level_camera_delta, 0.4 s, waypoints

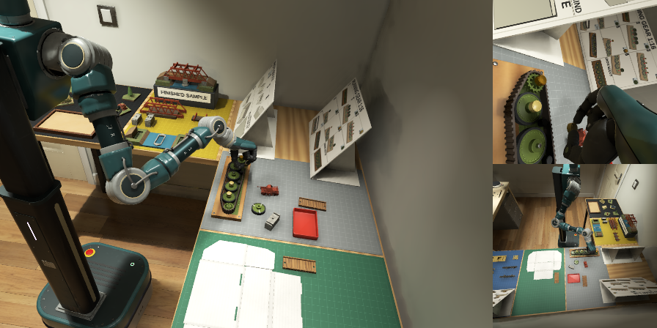R 66 754 905, 28 93 -25, 77 -6 63, 4, tips 17 33 106, 18 59 108, 7 45 63, -10 42 56, -22 42 51. Base. Camera 826, 5 63 77, 100 -9 0

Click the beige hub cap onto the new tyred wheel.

R459506492499505501496t500505497i501493496m500500500r500500500l500500500 B500500500
